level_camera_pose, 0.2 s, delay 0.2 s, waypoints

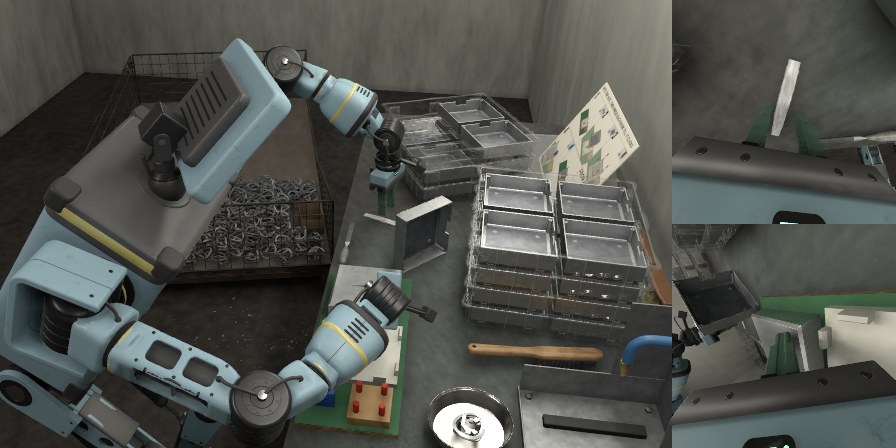R 118 923 1126, 12 62 78, -9 78 -61, 0. L 137 940 1533, 1 100 0, -51 1 -86, 34. Base. Camera 989, 0 54 84, 100 0 0
R529731532512562578491578439000 L534735633501600500449501414034 B500500500

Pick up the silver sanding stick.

R529731531511563577491578438000 L535740634501600501449501414034
